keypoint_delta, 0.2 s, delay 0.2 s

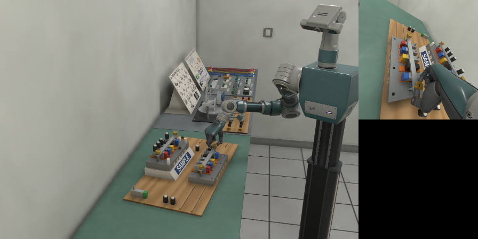R 173 876 1767, 0 100 -2, -81 -1 -59, 10, tips 18 30 106, 17 65 108, 6 45 63, -10 42 57, -22 42 51. Base. Camera 959, 0 38 93, 100 1 0

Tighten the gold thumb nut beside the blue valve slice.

R501501499496500476506501522t499504498i501492497m500500500r500501499l501499500
